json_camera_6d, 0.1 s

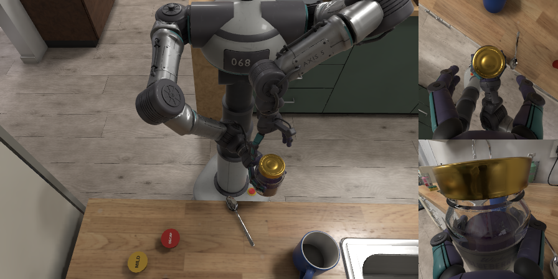R 156 99 694, 62 67 -42, -78 52 -34, 58, tips 0 -35 95, 8 34 96, -8 34 96. L 137 22 628, 17 76 62, -89 40 -24, 76, tips 0 44 96, 8 -43 96, -8 -43 96. Camera 1629, -3 -57 -82
{"right": {"position": [0.156, 0.099, 0.694], "rotation": [0.006, -0.534, -0.845, -0.784, 0.522, -0.336], "gripper": 0.058, "thumb": [0.000, -0.035, 0.095], "index": [0.008, 0.034, 0.096], "middle": [-0.008, 0.034, 0.096]}, "left": {"position": [0.137, 0.022, 0.628], "rotation": [0.432, 0.510, -0.744, -0.886, 0.396, -0.243], "gripper": 0.076, "thumb": [0.000, 0.044, 0.096], "index": [0.008, -0.043, 0.096], "middle": [-0.008, -0.043, 0.096]}}

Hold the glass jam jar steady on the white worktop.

{"right": {"position": [0.156, 0.099, 0.694], "rotation": [0.007, -0.533, -0.846, -0.785, 0.521, -0.336], "gripper": 0.043, "thumb": [0.000, 0.003, 0.084], "index": [0.008, 0.003, 0.091], "middle": [-0.008, 0.003, 0.091]}, "left": {"position": [0.140, 0.034, 0.637], "rotation": [0.432, 0.510, -0.744, -0.885, 0.396, -0.243], "gripper": 0.076, "thumb": [0.000, 0.044, 0.096], "index": [0.008, -0.043, 0.096], "middle": [-0.008, -0.043, 0.096]}}
